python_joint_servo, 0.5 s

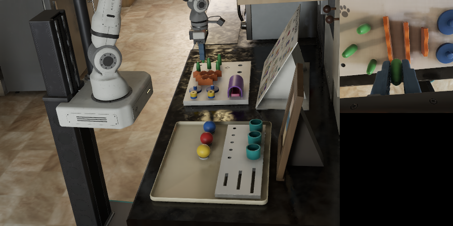R joints -35 13 126 -1 41 30, 387 224 124, 0 -1 -100, 9 -100 1, 16. Torso joints 563. Base. Camera 870 -1665 939, -29 83 -48, 96 27 -11
arm.servo_j([-0.607, 0.222, 2.202, -0.014, 0.720, 0.522])
arm.gripper.move(0.016)
torso.move(0.563)
base.move(0.000, 0.000, 0.000)

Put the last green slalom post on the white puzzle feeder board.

arm.servo_j([-0.867, 0.357, 2.076, -0.001, 0.710, 0.771])
arm.gripper.move(0.000)
